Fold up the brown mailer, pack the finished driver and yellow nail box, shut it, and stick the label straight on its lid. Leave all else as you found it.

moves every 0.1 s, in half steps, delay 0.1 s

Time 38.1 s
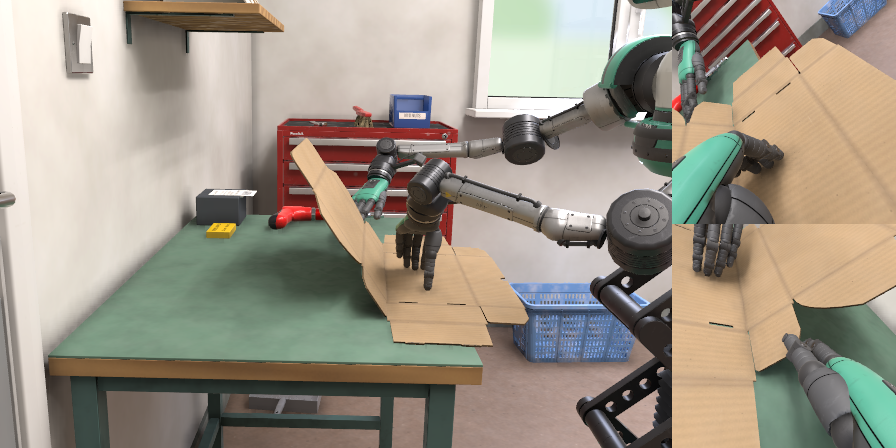C513 R532592618510598481442491419029t556604574i526643597m504654602r482645597l460623585e619537636 L548591538499600503498503400096t516510623i521394624m504393626r488393621l472396602e612552465

R582506491502502504500 L500520496501498498500
R580492483504500509500 L502520497501500498500m499499500
R571478471508500514500i501500500
R563472458511502516500i502500500 Lm500500499
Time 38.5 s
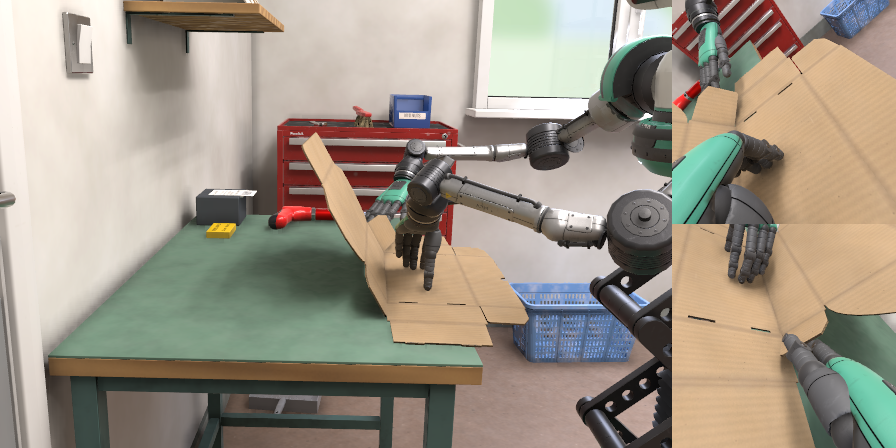C513 R548591616504599485441490420029t556604574i526643597m504654602r482645597l460623585e640541651 L548591538499600503499503400096t516511623i521394624m502392626r488393621l472396602e612552465

R550472441511506516500 Lt499496501
R537480427509510512500 Lm501501499
R522488417507516504500
R507494415505522499500 Lm502502500
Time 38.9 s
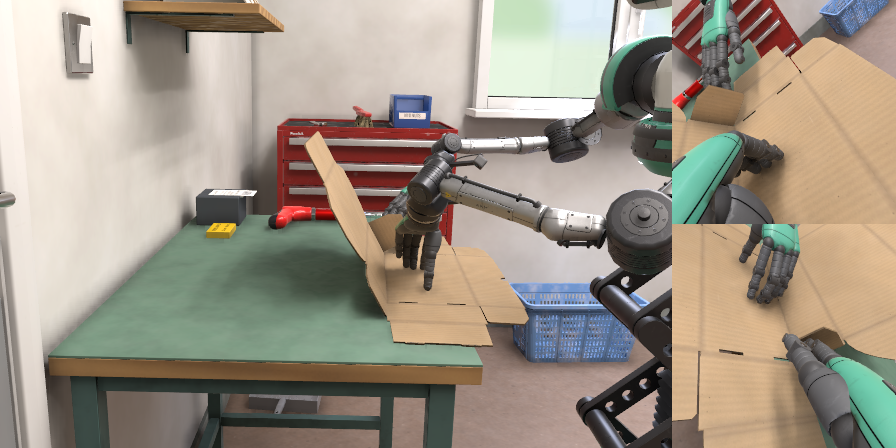C513 R556587603494600493436491424029t556604574i527643597m504654602r482645597l460623585e650537656 L548591538499600502499502400096t516511623i521394624m502392625r488393621l472396602e612552465

R491502418504526498500m500500499
R482508426502526497500 Lm502502501
R479514443502522497500i499500500m502501499 L501518494
R480516460501516498500m502500500 Lm502503501
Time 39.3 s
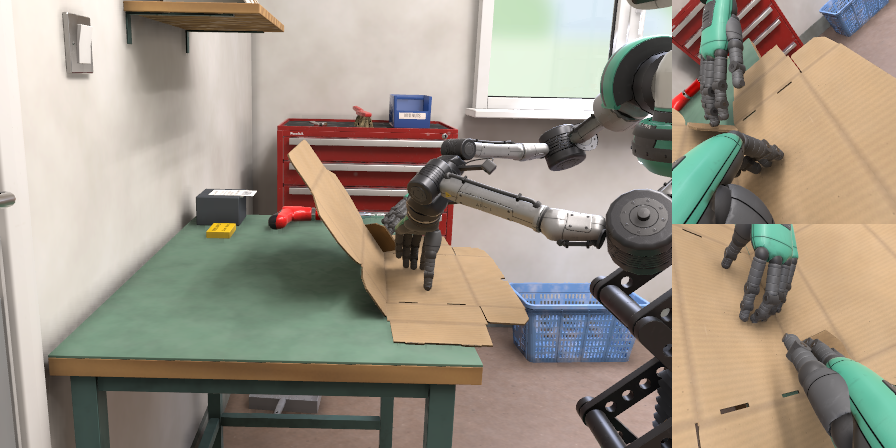C513 R554588588496600496423494437029t556604574i527643597m504653601r482645597l460623585e645544650 L548591538499600502499502400096t516510623i521394624m503392625r488393621l472396602e612552465

R484518476500510500500
R489514487500506500500m501500500
R491514492500504500500 Lm501504501
R491512492500504500500 Lt498497501
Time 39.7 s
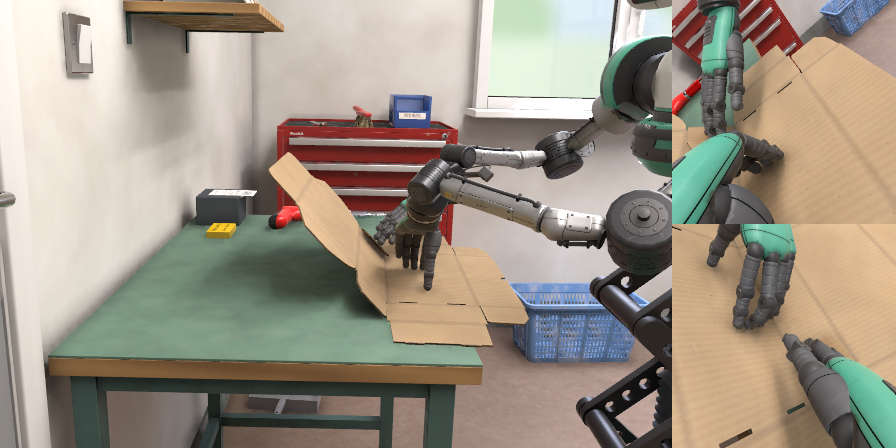C513 R552590584496600496419494441029t556604574i527643597m505654601r482645597l460623585e643547647 L548591538499600502499502400096t516510623i521394624m504392625r488393621l472396602e612552465

Rm500500501
R497504498 Lm501504501
Rm499500501 Lt498497500
Lm501504501
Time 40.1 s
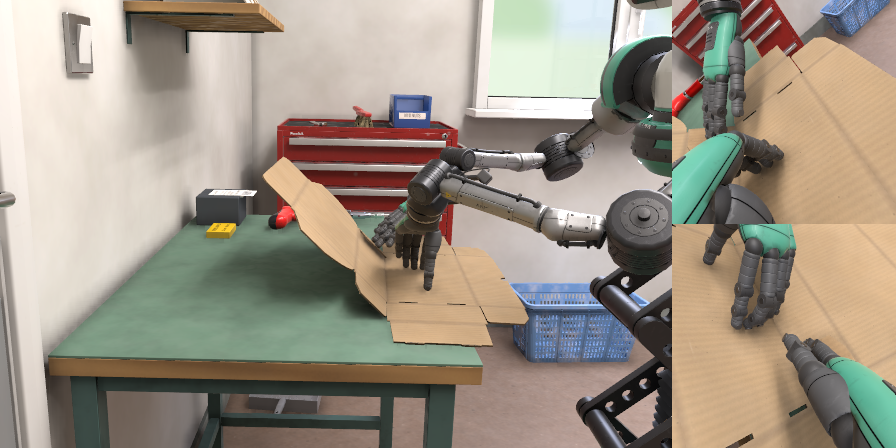C513 R551591584495600496419494442030t556604574i527643597m505654602r482645597l460623585e643547646 L548591538499600503499503400096t516511623i521394624m504393625r488393621l472396602e612552465

hold
R498502499m499499500
Rm499500499
R499504497m499500499 Lm501505501
Rm499502497
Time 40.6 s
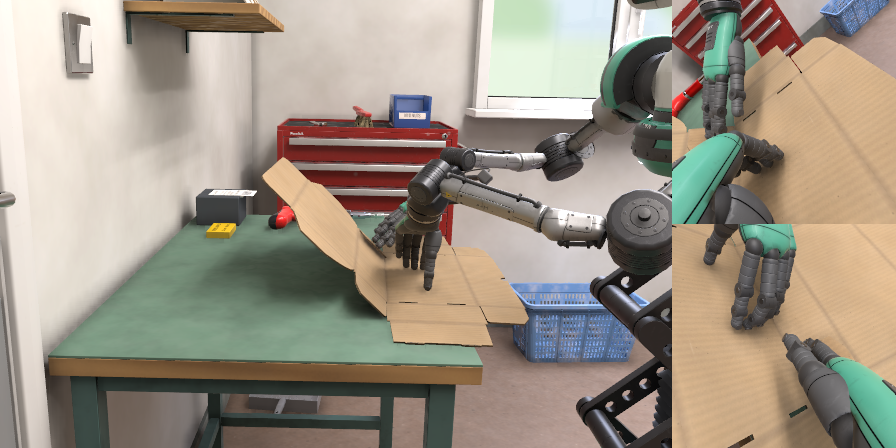C513 R551591584495600496419494442029t556604574i527643597m504652604r482645597l460623585e643547646 L548591538499600502499502400096t516510623i521394624m504393625r488393621l472396602e612552465

hold
Rm500502496
Rm500502496
Rm501502495
Rm501503494
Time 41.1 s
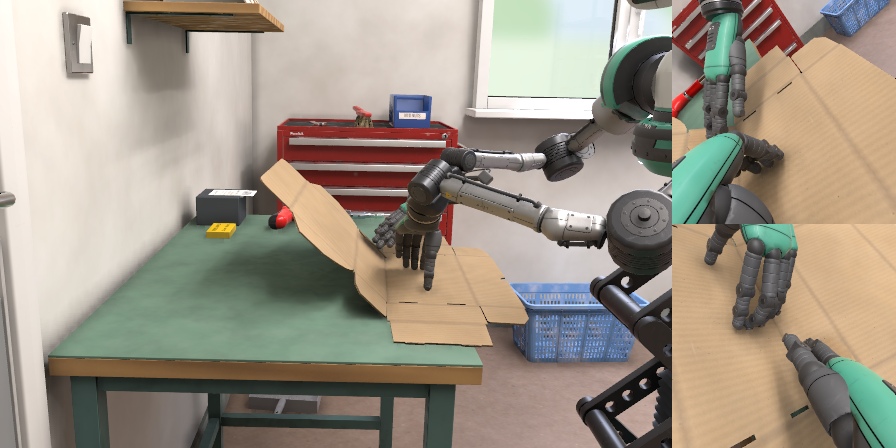C513 R551592583495600496419494442029t556604574i527643597m504652604r482645597l460623585e643547646 L548591538499600503499503400096t516511622i521394624m504393625r488393621l472396602e612552465

Rm501503494 Lm500505502
Rm500503494
Rm500504493
Rm500502495 Lm500505501
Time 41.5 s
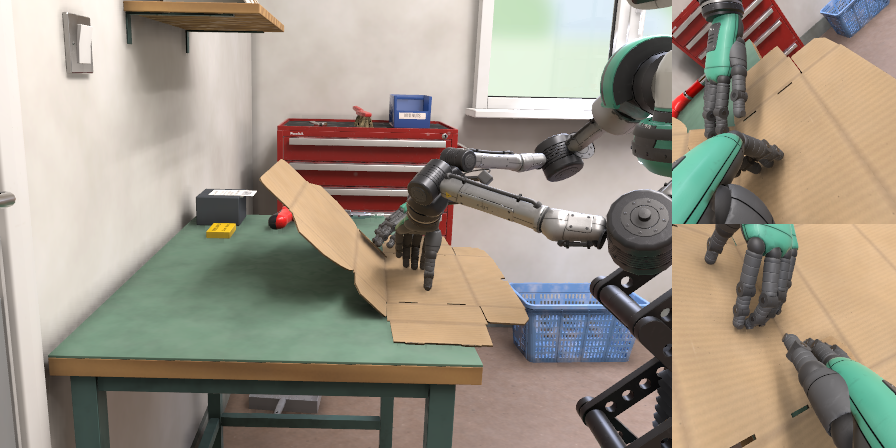C513 R551592583495600496419494442031t556604574i527643597m505656596r482645597l460623585e643547646 L548591538499600503499503400096t516511622i521394624m504393626r488393621l472396602e612552465

Rm500498503
Rm500496508
Lt498497501
Rm500497505
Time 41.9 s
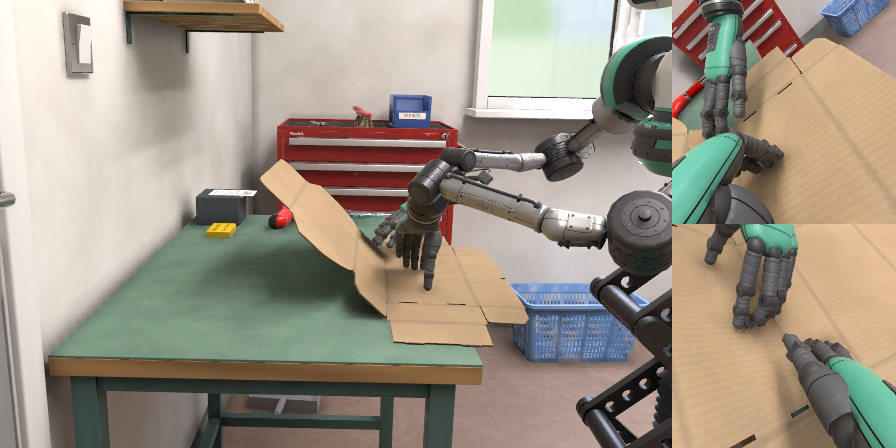C513 R551592583495600496419494442030t556604574i527643597m505656598r482645597l460623585e643547646 L548591538499600503499503400096t515511622i521394624m504393626r488393621l472396602e612552465

Rm500498504 Lm500505500
Rm499499502
Rm499498503
hold
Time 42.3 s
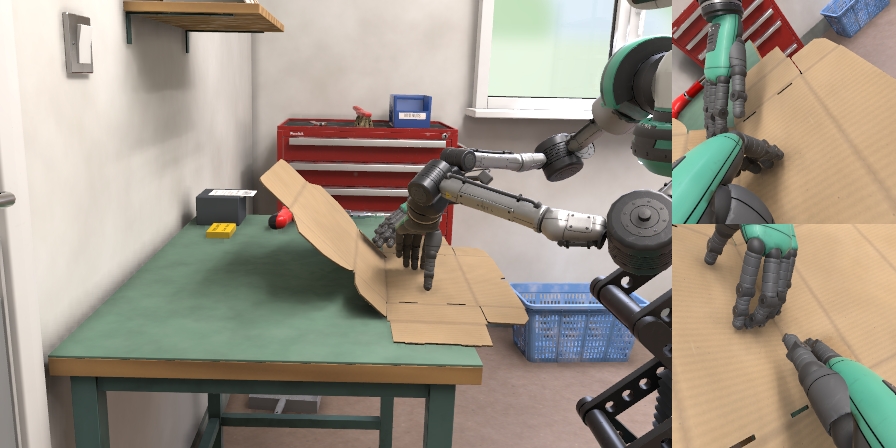C513 R551592584495600496419494442030t556604574i527643597m505654602r482645597l460623585e643547646 L548591538499600503499503400096t515511623i521394624m504394625r488393621l472396602e612552465

hold
Lm500504501
hold
Rm500498501
Lm500503501
Rm500500499 Lt498497500
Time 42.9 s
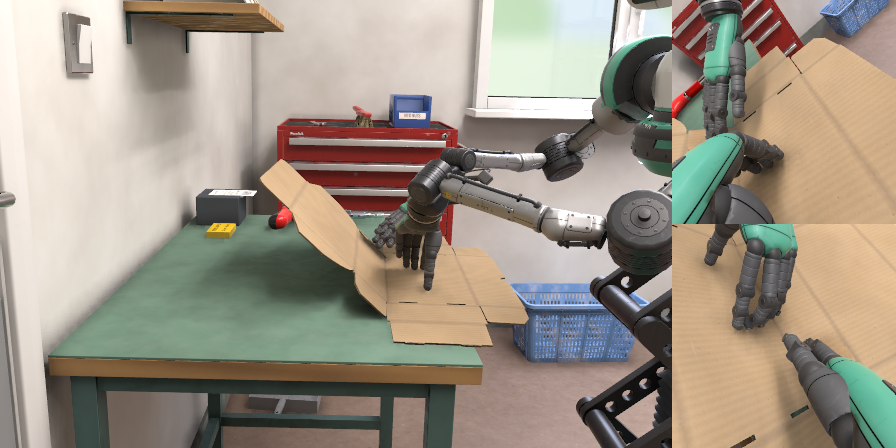C513 R551591583495600496419494442029t556604574i527643597m504652603r482645597l460623585e643547646 L548591538499600503499503400096t515511623i521394624m504394625r488393621l472396602e612552465

Rm500500501
Rm500499501
Rm500501500
Rm500500499
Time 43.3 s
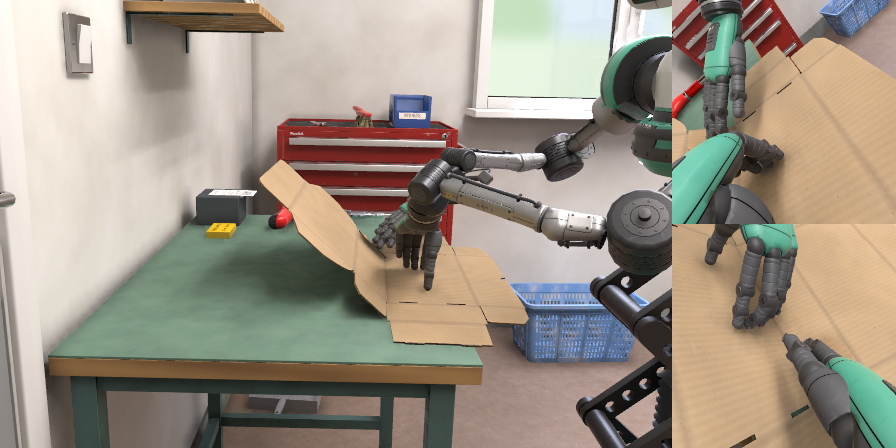C513 R551592583495600496419494442029t556604574i527643597m504653603r482645597l460623585e643547646 L548591538499600503499503400096t515511623i521394624m504394625r488393621l472396602e612552465

hold
Rm500500499
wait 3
Rm499502496
Rm499503496
Rm499503495
Rm500503495
Rm500503494
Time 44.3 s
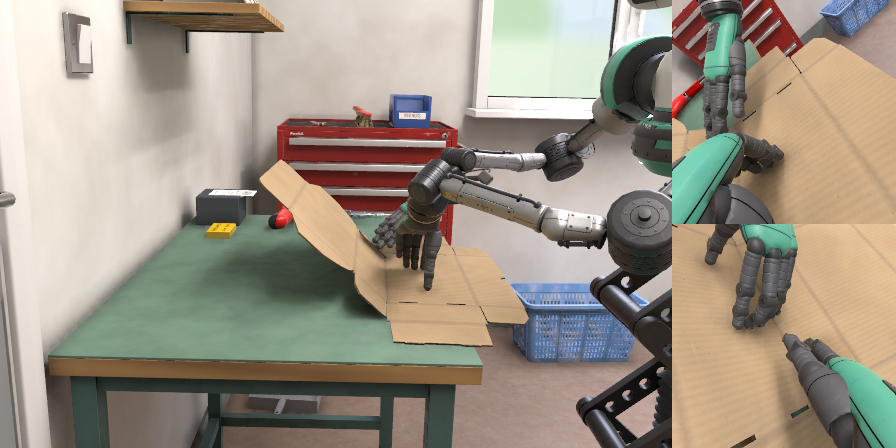C513 R551592584495600496419494442029t556604574i527643597m504653603r482645597l460623585e643547646 L548591538499600503499503400096t515511622i521394624m504394625r488393621l472396602e612552465

Rm500504493
Rm500505492
Rm499505491
Rm499505491
Rm499505490
Rm500505490e502508492
Rm500504491e508520484 Lm501504501
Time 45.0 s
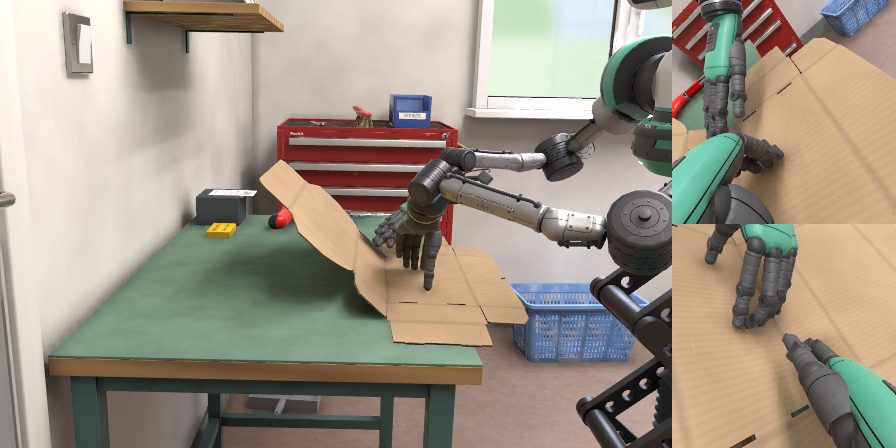C513 R551592584495600497419494442032t556604574i527643597m504658595r482645597l460623585e643548646 L548591538499600503499503400096t515511622i521394624m504394625r488393621l472396602e612552465

R500498504501498498500m500499501e511526481
R508484528501488498500m500493511e518508501 L500520496499500497500
R518470555500476500500m500492513e522480530 L500522496497500498500
R517466573499468502500m500495508
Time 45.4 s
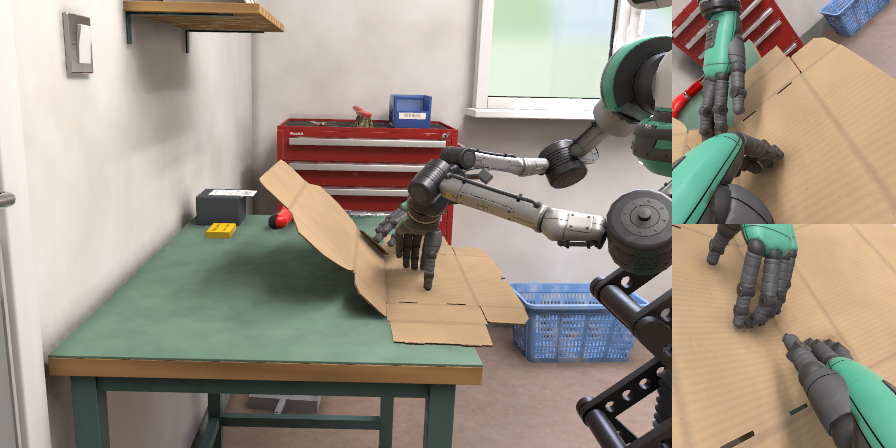C513 R553589587496600497422495438031t556604574i527643597m504656597r482645597l460623585e646549646 L548591538499600502499502400096t515511622i521394624m505393625r488393621l472396602e612552465

R514472577496466502500
R521484573492470505500 Lm500504502
R539498568490476505500
R564514560489486507500 Lm499504502
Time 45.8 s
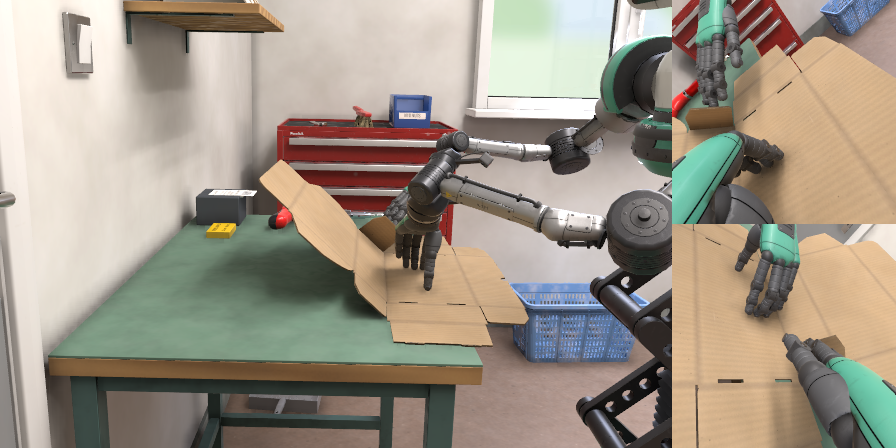C513 R558584602493599492438489422029t556604574i527643597m504653602r482645597l460623585e654542655 L548591538499600502499502400096t516511622i521394624m505393625r488393621l472396602e612552465

R583526552489494507500
R591532546490496505500e601460526
R590532540490496505500e604494498
R591532543490498505500e608518476 Lm499505502
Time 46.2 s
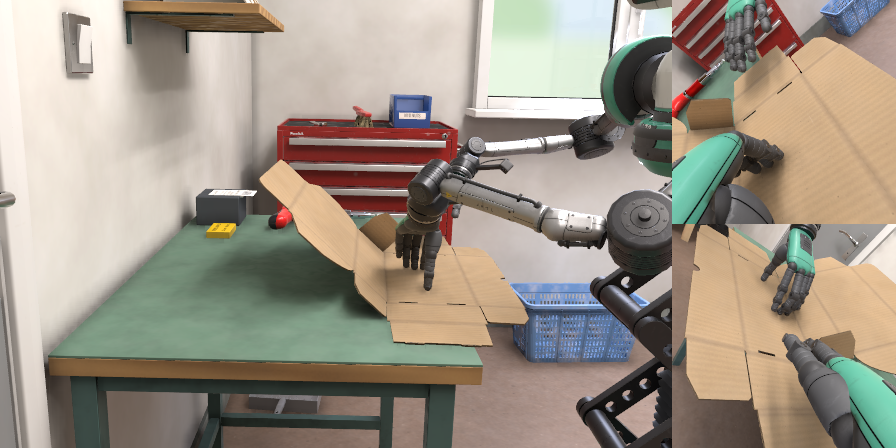C513 R575589612488598484443479420029t556604574i527643597m504653602r482645597l460623585e674535659 L548591538499600503499503400096t515511622i521394624m504393625r488393621l472396602e612552465

R593534547490498505500
R595536544490498505500
R591540534490498505500
R588550509488500504500
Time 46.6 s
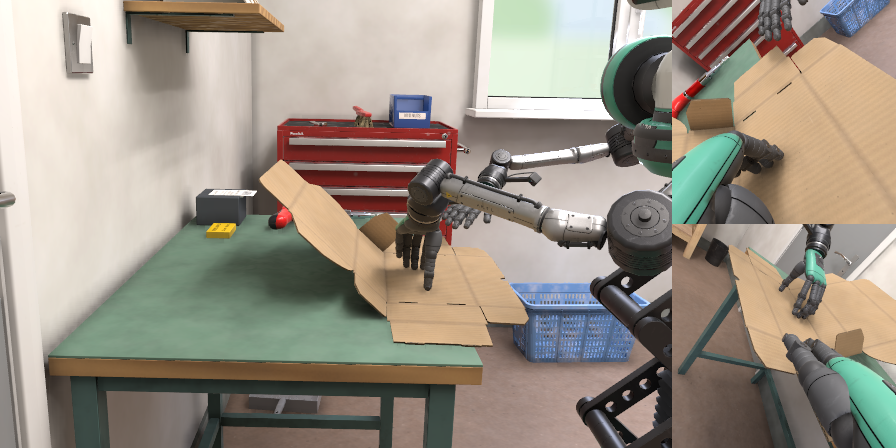C513 R594595621482595476446470422029t556604574i527643597m504653602r482645597l460623585e696540650 L548591538499600503499503400096t515511622i521394624m504394625r488393621l472396602e612552465

R582560480487504506500
R581566463487504506500e568516434
R574566456489504507500e557512436
R540556438490502505500e532516451 Lt499497501
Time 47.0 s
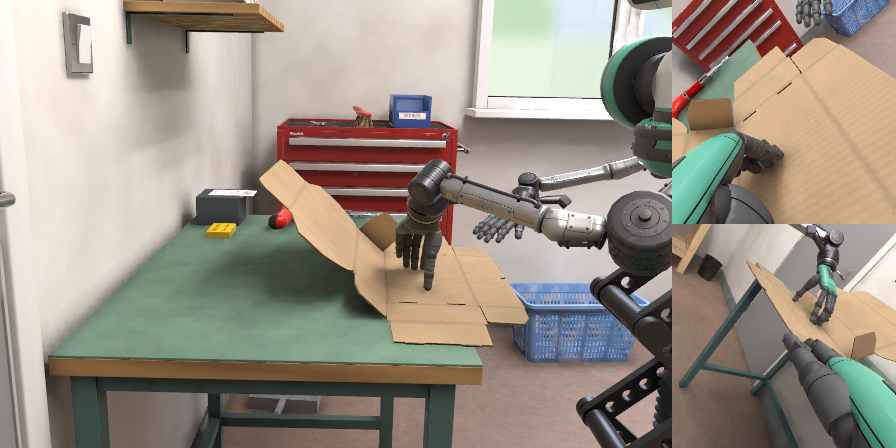C513 R612607617476592468446460426029t556604574i527643597m504653602r482645597l460623585e710544637 L548591538499600503499503400096t515511622i521394624m504394625r488393621l472396602e612552465

R501544414492502505500
R476536401493500503500
R472534399
R468520406497500501500
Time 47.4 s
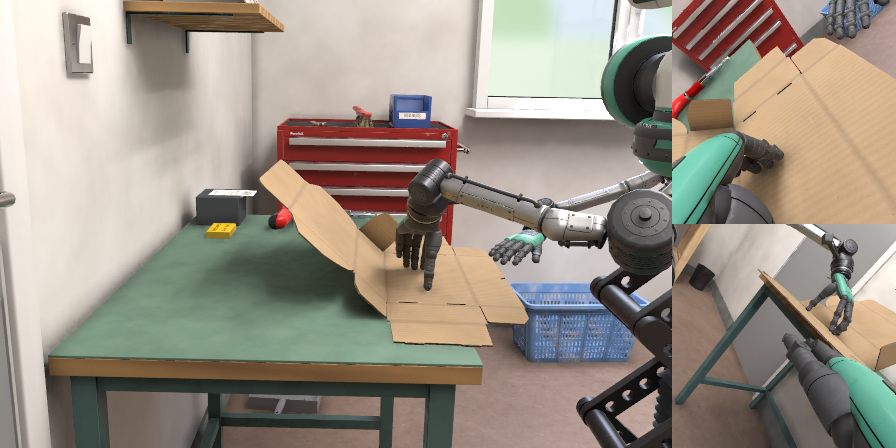C513 R612616599472589463447454429029t556604574i527643597m504653602r482645597l460623585e709551629 L548591538499600503499503400096t515511623i521394624m504394626r488393621l472396602e612552465

R462506412 Lm499504501
R459498417499500502500
R460492422
R473462448501498494500
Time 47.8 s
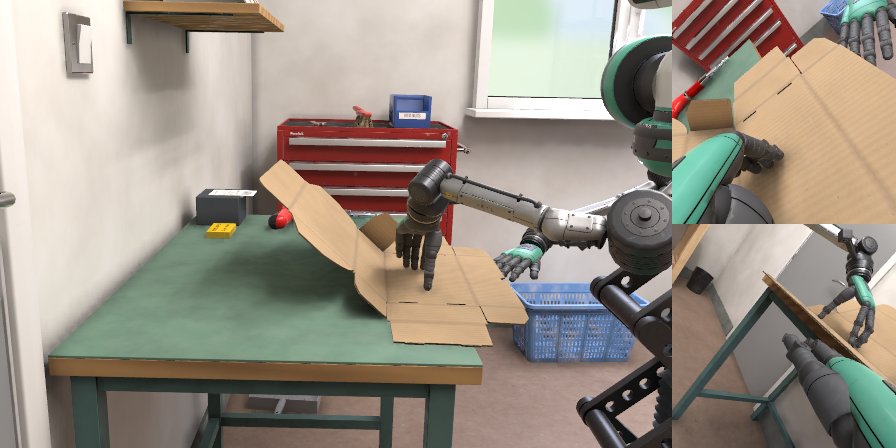C513 R605618581472588463447453429029t556604574i527643597m504653602r482645597l460623585e704556627 L548591538499600503499503400096t515511623i521394624m504394625r488393621l472396602e612552465

R486430480501496487500 Lm500503501
R490414501504494481500l500501499
R483410509507494481500l500501499
R466410510514494480500r501500500l500499500
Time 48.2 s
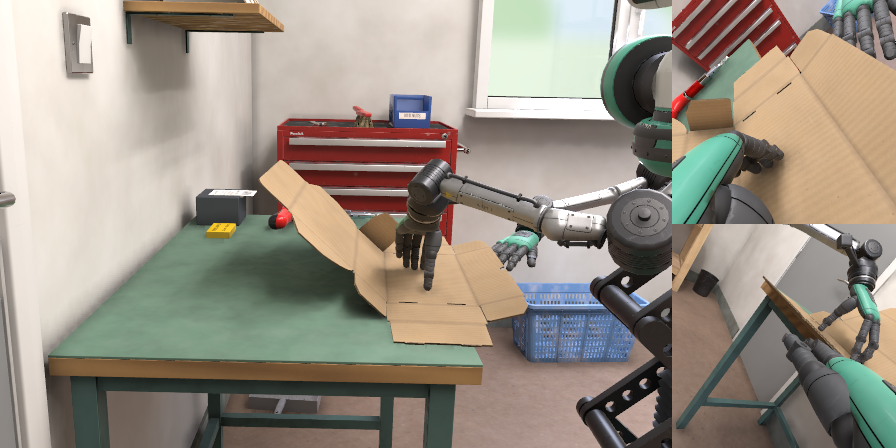C513 R602604577482592464445460427029t556604574i527643597m504653602r482645598l460622586e699553637 L548591538499600502499502400096t515511623i521394624m504394625r488393621l472396602e612552465

R452416510519494481500l500499501
R441428509523496481500l500502498
R437440508525500485500l499504495
R442456507523504488500r499501499l497506493
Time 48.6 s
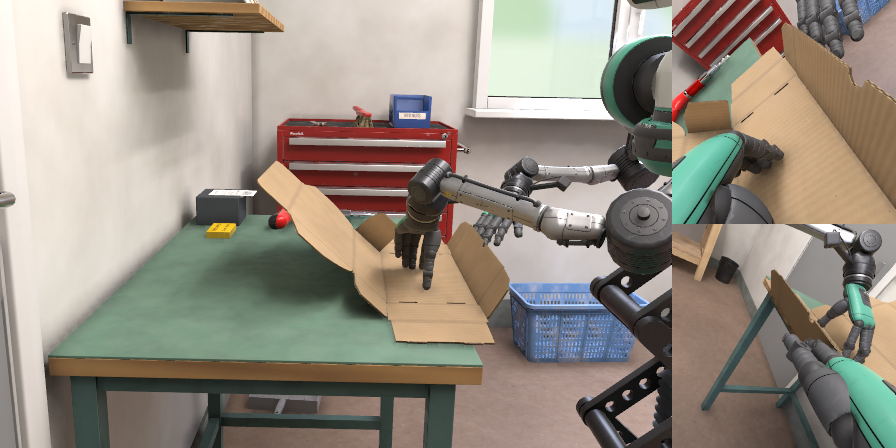C513 R594589579497597477443479421029t556604574i527643597m504653602r483644598l463617592e680553646 L548591538498600502500502400096t514510623i521394624m501393625r488393621l472396602e612552465

R455472505518506490500l496506492 Lt501498500m503504502
R467484504513504494500l495508491
R476490502509504496500r498501498l495508490 Lt502498501m504505502
Rl495507491 L505522496t503498501
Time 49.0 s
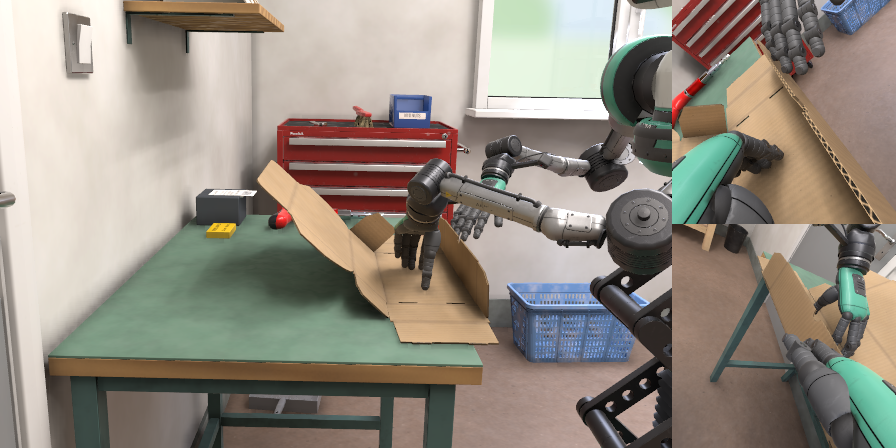C513 R587584580503599489440493420029t556604574i527643597m504653602r482645598l463621587e668553646 L548591538498600502500502400096t513509623i521394624m501392625r488393621l472396602e612552465

R490500501r500500499l495505493 Lm505505502
Rr501500501l495503495 Lt504498501
Rl495503495 Lm505505501
Rl496502497
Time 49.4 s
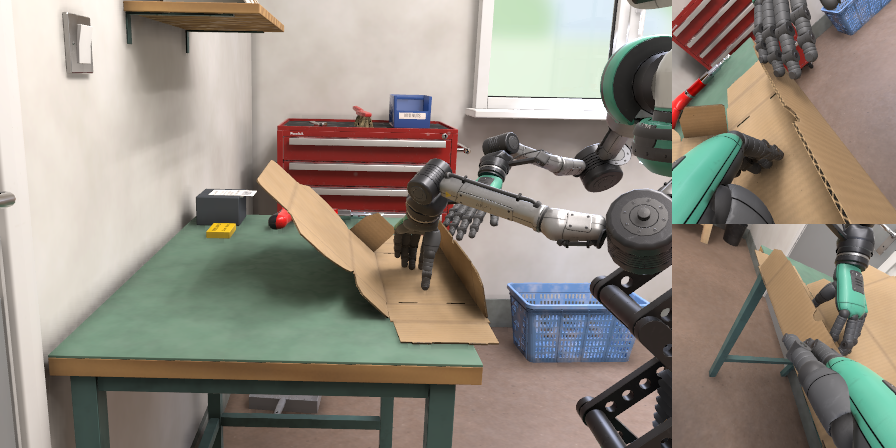C513 R586584580504599490439495421029t556604574i527643597m504653602r482646597l460626581e668553646 L548591538498600502500502400096t514509623i521394624m503393626r488393621l472396602e612552465

Rr500500499 Lt504498500
Rr498500499l500497504 Lt505499500m504505501
Rr497500500l503497505
Rr496501498 Lt505498501
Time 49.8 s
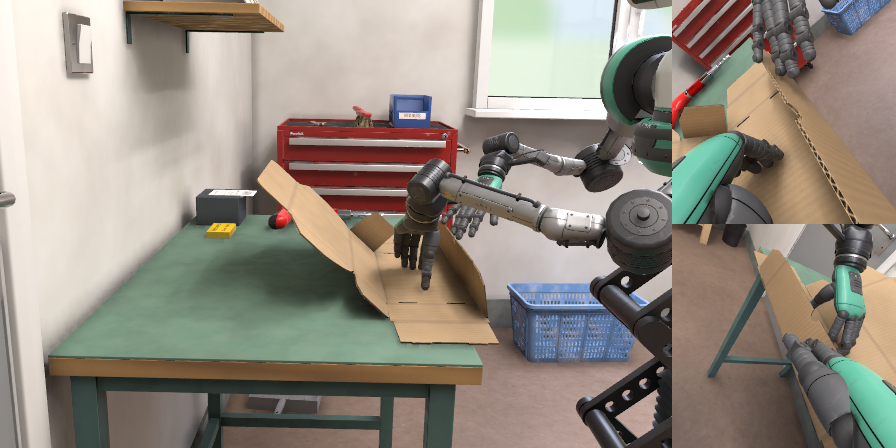C513 R586583580503599490439494421029t556604574i527643597m504653602r485643600l457626580e668553646 L548591538498600502500502400096t514510623i521394624m505393625r488393621l472396602e612552465

Rr495502497l503498504
Rl503497504 Lt506497501
Rr494502496l502497504 Lm502505502
Rr493503495l502497504
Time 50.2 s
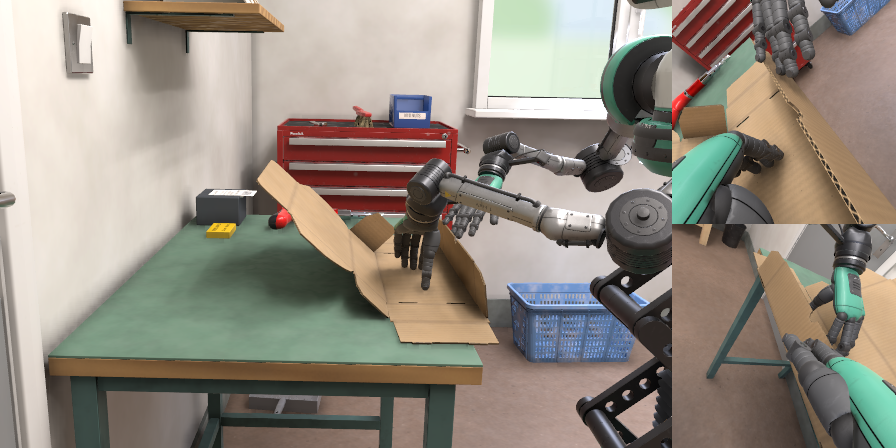C513 R586583580502599489440493421029t556604574i527643597m504653602r486642602l459625583e668553646 L548591538498600502499502400096t514510623i521394624m505393625r488393621l472396602e612551465

Rr493503494l502496505 Lt507498501
Rr492504493l502497503
Rr491504492l502496504
Rr491506490l502497503 Lm501506501
Rr490506490l502496503 Lt507499500
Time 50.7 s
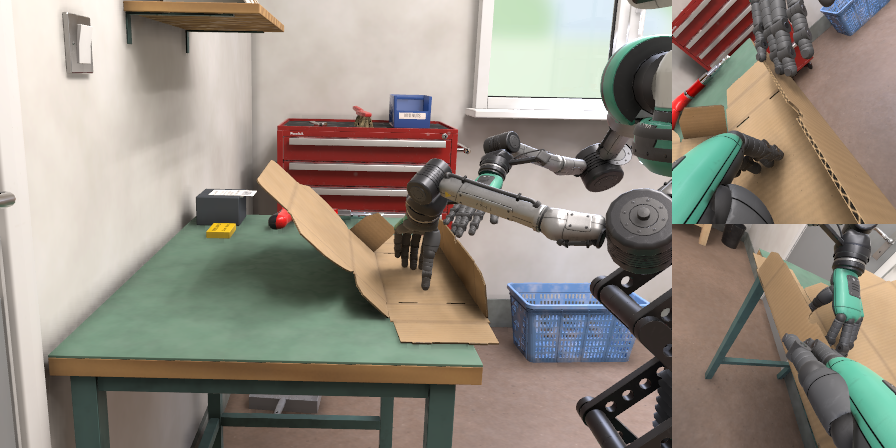C513 R586583580501599489440492420029t556604574i527643597m504653602r485641600l460623585e668553646 L548591538498600503499502400096t514510623i521394624m505393625r488393621l472396602e612552465

Rr490507489l502496503
Rr490508488l502498501 Lt508499500
Rr493504493l500500499 Lt508498501
Rr493504495l500500498
Rl500500498
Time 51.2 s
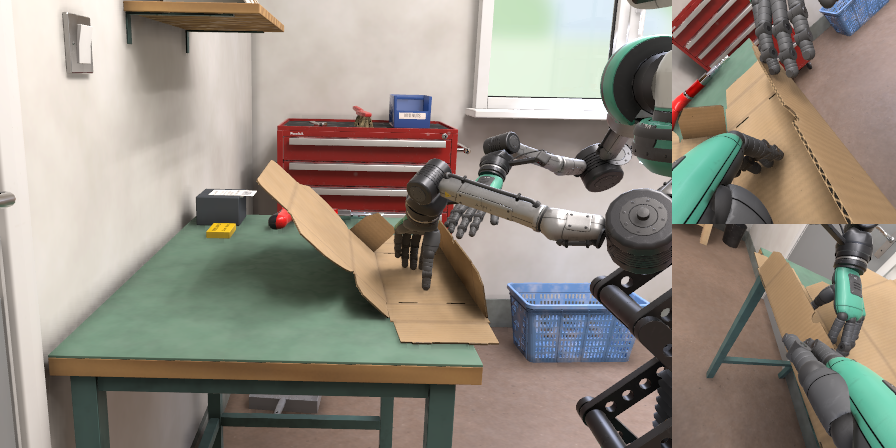C513 R586583580502599490440493420029t556604574i527643597m504653602r481646594l461622587e668553646 L548591538498600502499502400096t516511623i521394624m505394625r488393621l472396602e612551465

Rr494503497l500501497 Lt507498500
Rl500502496 Lm501505502
Rr496501499l499503497
Rr497501499
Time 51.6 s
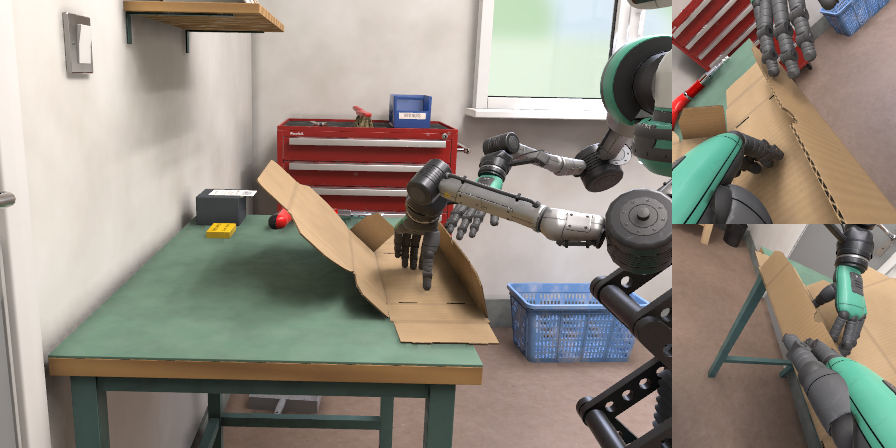C513 R586584580503599490440494420029t556604574i527643597m504653602r479647593l461622586e668553646 L548591538498600503499503400096t517510623i521394624m505393625r488393621l472396602e612552465

Rr498501500 Lt506498501
Rr498500500l500501499 Lt506497501
Rr499500500 Lt506497501
Rl500499501 Lt505497501m500506502
Rr499499501
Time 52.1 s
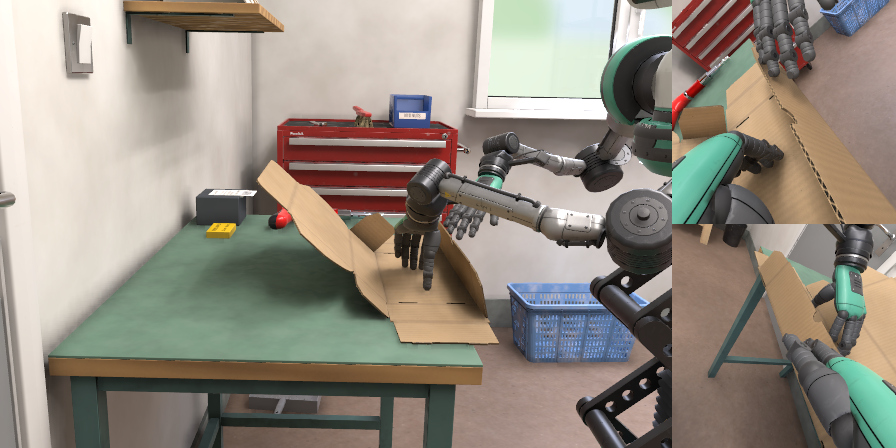C513 R586583580503599490439494421029t556604574i527643597m504653602r481647594l460623585e668553646 L548591538498600503499503400096t517511623i521394624m504394625r488393621l472396602e612552465

Rr499501499 Lt504497501
Rr499501500 Lm501506501
Rr499500500l500501499 Lt504498500
Rr499498502
Rr499499501l500500499
Rr500498502l499499501
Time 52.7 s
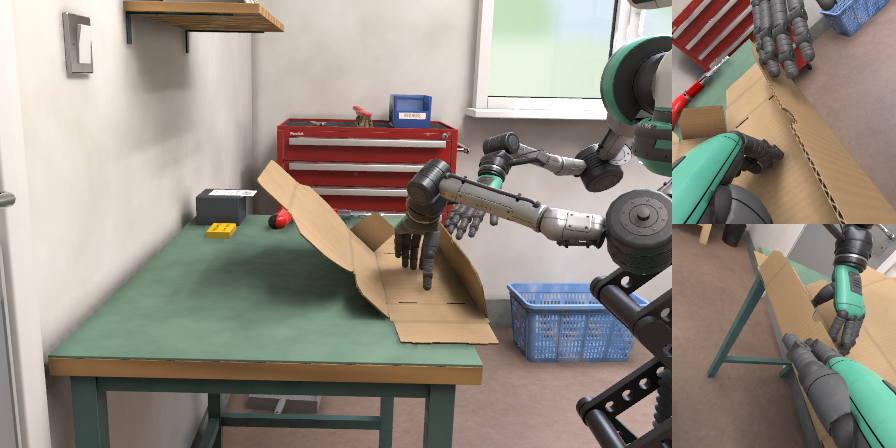C513 R586584580503599490439494421029t556604574i527643597m504653602r481646595l461623585e668553646 L548591538498600503499503400096t516511623i521394624m504394625r488393621l472396602e612552465

Rr500498502l499500500 L505522496498500496500
Rr500498502l499500499 Lt504498500m501506502
Rl498500499 Lt503498500
Rr501500500
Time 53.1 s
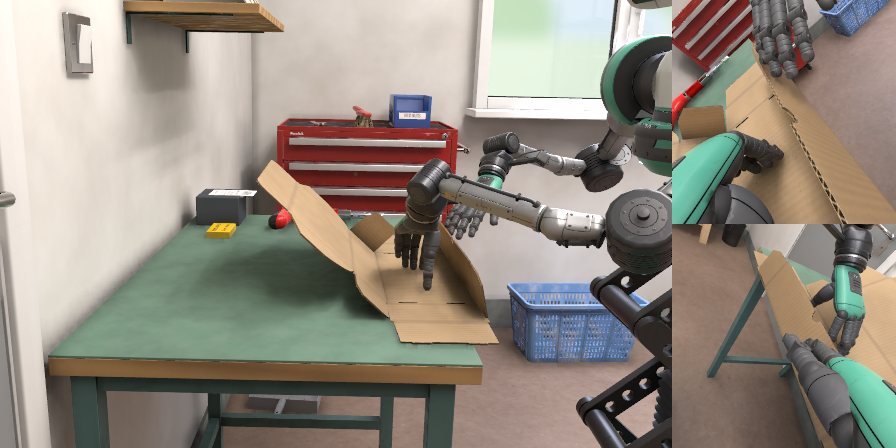C513 R586583580503599490439494421029t556604574i527643597m504653602r481644597l461623585e668553646 L548591538498600503499503400096t517511622i521394624m504393625r488393621l472396602e612552465

hold
Rl498499500
R493504503499498497500 L503522495t502497501
R485502505500496496500l497500500
R479502508502496497500
R476500509502496497500l496501499
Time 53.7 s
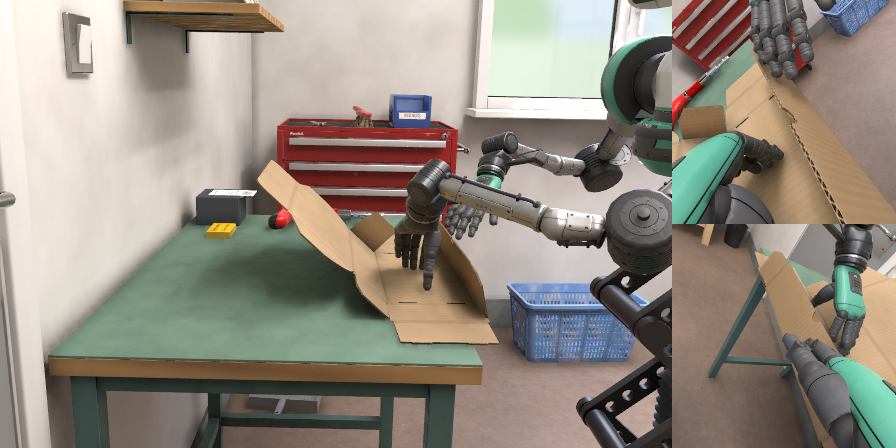C513 R585583581504599490441494419029t556604574i527643597m504653602r482645597l461622585e665553646 L548591538499600503499503400096t516511622i521394624m504394625r488393621l472396602e612552465

R476500509501496498500l497500500
R480502509498496499500l496500500
R496510507493496503500r499499501l497500500
R523522505482494510500
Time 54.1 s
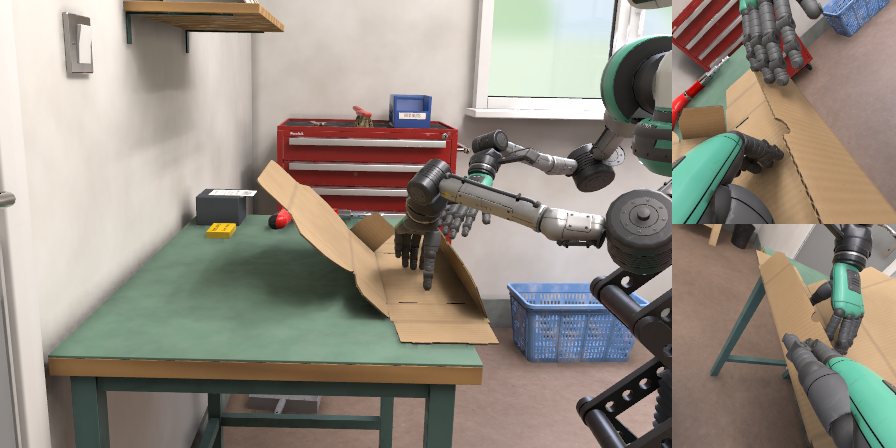C513 R581583582504599490444494417029t556604574i527643597m504653602r483644598l460622586e664553646 L548591538499600503499503400096t516511622i521394624m504394625r488393621l472396602e612552465

R548536501473494514500r499501500l497501499
R565554497469496516500e616502482
R567574494471500517500l499498502
R563592492475504518500l500496505
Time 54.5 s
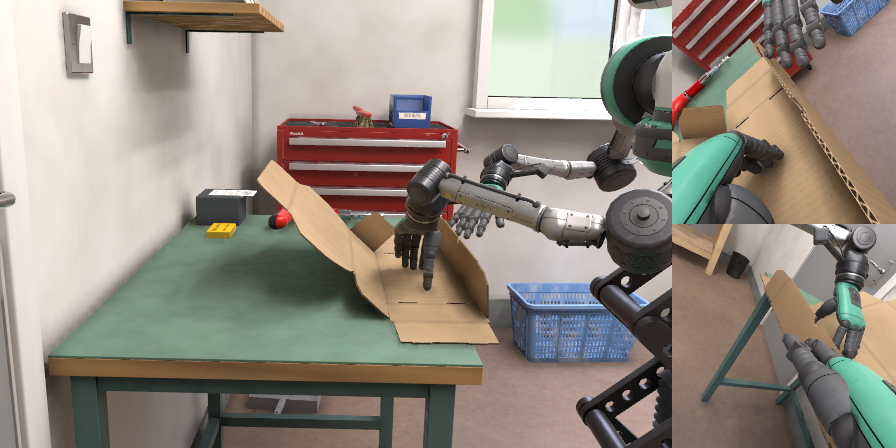C513 R591590582492595471449471419029t556604574i527643597m504653602r482645597l458628578e686553643 L548591538499600503499503400096t516511622i521394624m504394625r488393621l472396602e612551465

R551592493483506513500r500500499l500493509 Lm502506501
R528566496l497491511
Rr500500499l497490511
R494518499l495491510 L502522497
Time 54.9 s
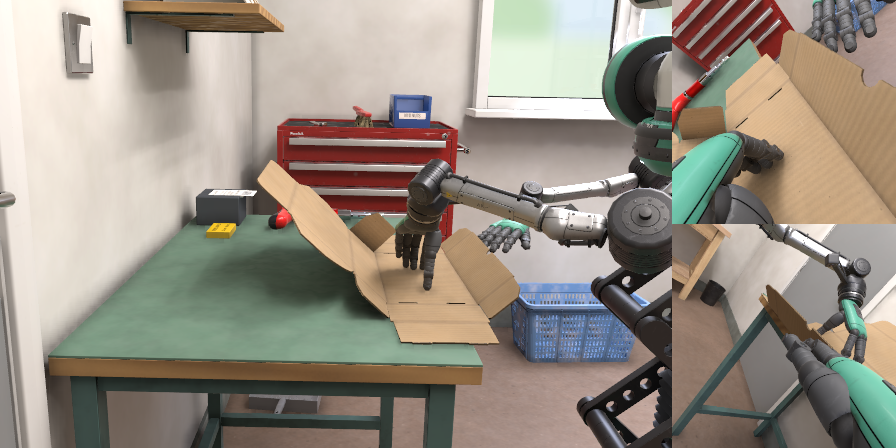C513 R600601580477589461452455425029t556604574i527643597m504653602r482645597l465627579e699554635 L548591538498600502499502400096t515511622i521394624m503394625r488393621l472396602e612552465

R494514499504500486500r500500501 Lm503505502
Rl493492508
R494512499l492492508 Lm504505502
Rl491492508
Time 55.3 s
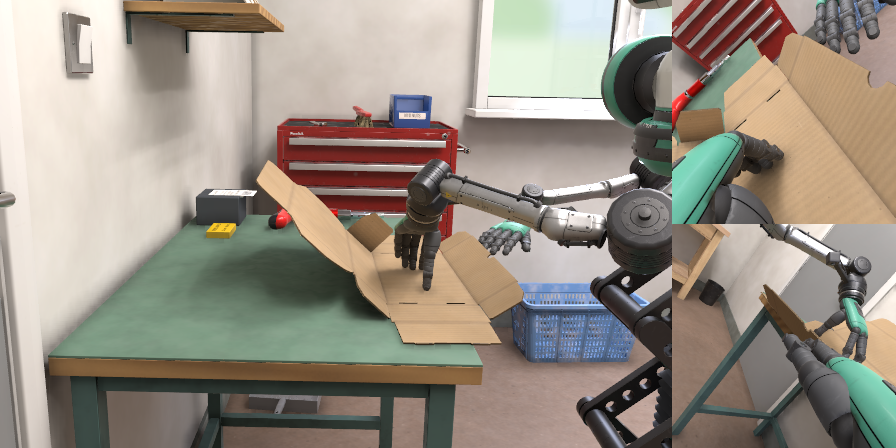C513 R600602580478589461452455425029t556604574i527643597m504653602r482645597l466627579e699554635 L548591538498600503499503400096t515511622i521394624m503395625r488393621l472396602e612552465

Rr500500499l490491509 Lm504504501
Rr500501499l489490510
Rr500500499l488489510
Rl489489510
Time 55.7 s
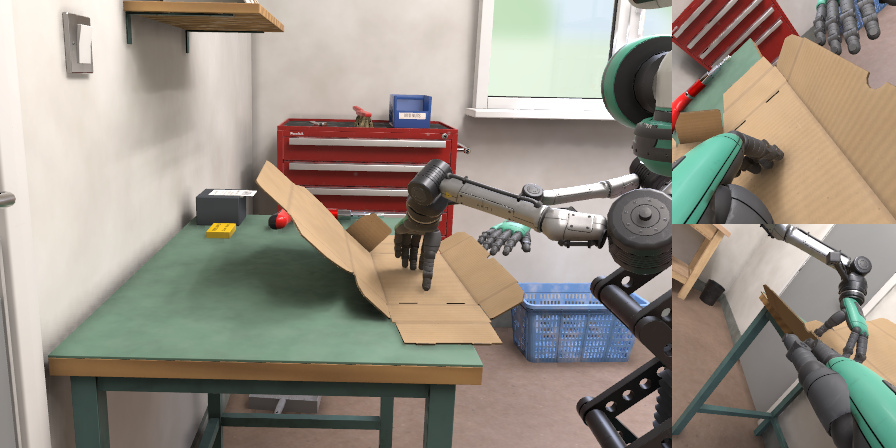C513 R600602580478589461452455425029t556604574i527643597m504653602r482646597l463626581e698554635 L548591538498600503499503400096t515511622i521394624m504395625r488393621l472396602e612552465

Rl488488510
Rl488491508 Lm504503501
Rl489491507
Rl492491507
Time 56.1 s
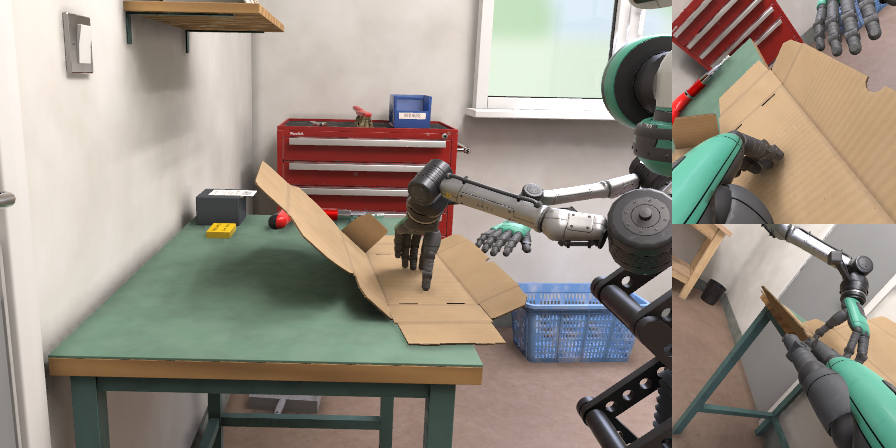C513 R600602580478590461452456424029t556604574i527643597m504653602r482645597l457621586e698554635 L548591538498600503499503400096t514511622i521394624m504395625r488393621l472396602e612552465

Rl494492507 Lm503502502
Rl505504498
Rl509509494
Rl508507494 Lm501501501
